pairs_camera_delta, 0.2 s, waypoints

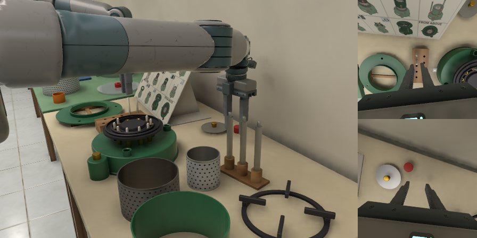R 184 28 1075, 5 93 36, 59 27 -76, 54. L -192 -107 1216, 4 93 36, 59 27 -76, 22. Base. Camera 1274, -5 -93 -37

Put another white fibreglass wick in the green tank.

R: position x=+0 y=+0 z=+0 rotation rx=+0.1 ry=+0.0 rz=+0.0 | L: position x=+0 y=+3 z=+6 rotation rx=+0.4 ry=+0.0 rz=-0.1 | base forward=+0 left=+0 turn_left=+0.0
